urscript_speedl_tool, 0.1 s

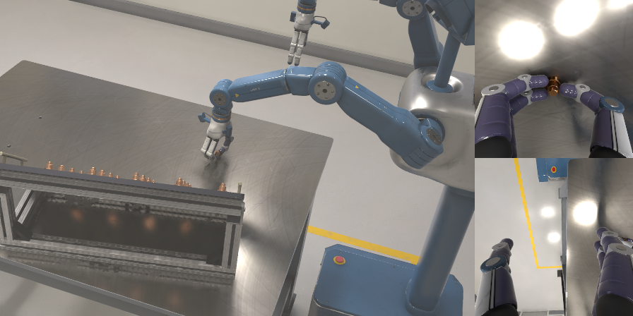R 299 958 1921, 0 100 0, -31 0 -95, 126, tips 0 -75 146, 12 74 147, -12 74 147. L 51 1211 1638, 0 100 0, 62 0 78, 15, tips 0 16 129, 12 -16 131, -12 -16 131. Camera 1220, 6 59 80, 100 -10 0

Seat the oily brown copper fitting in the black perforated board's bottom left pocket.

speedl(in_tool([0.000, 0.000, 0.000, 0.00, 0.00, 0.00]), a=5) # right
rq_move(0) # right
set_thumb([0.000, 0.000, 0.000]) # right
set_index([0.000, 0.000, 0.000]) # right
set_middle([0.000, 0.000, 0.000]) # right
speedl(in_tool([0.000, 0.010, -0.010, 0.00, 0.00, 0.00]), a=5) # left
rq_move(254) # left
set_thumb([0.000, 0.000, 0.000]) # left
set_index([0.000, 0.000, 0.000]) # left
set_middle([0.000, 0.000, 0.000]) # left
